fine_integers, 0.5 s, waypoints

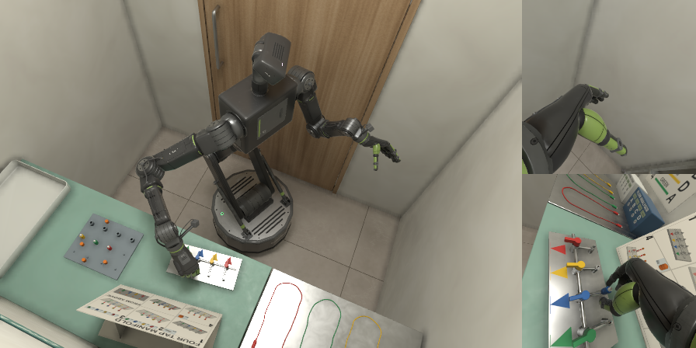R 291 -590 60, -1 0 -100, 100 -10 -1, 13, tips 15 27 124, 15 67 125, 6 43 74, -10 40 66, -21 39 58. L 521 278 184, 82 -30 -49, -29 -95 9, 96, tips 15 12 123, 21 -106 124, 4 -106 125, -13 -107 122, -28 -104 102. Base. Camera 757 -723 1542, -35 36 -86, 68 73 3
29128,-58972,5998,-23207,-21024,159,1347,1488,2687,12439,1513,6739,12494,612,4328,7384,-1016,4037,6596,-2131,3934,5830,52119,27806,18377,25176,-3062,14393,9600,1501,1198,12309,2111,-10567,12423,399,-10620,12530,-1255,-10690,12154,-2815,-10438,10222,0,0,0

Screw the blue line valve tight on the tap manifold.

29256,-59026,6067,-13891,-28151,-78,1346,1479,2724,12426,1497,6696,12484,569,4371,7368,-1020,4067,6618,-2080,3942,5878,52180,27794,18349,25176,-3056,14394,9600,1500,1195,12310,2112,-10563,12425,399,-10616,12531,-1257,-10692,12153,-2816,-10435,10223,4,0,1
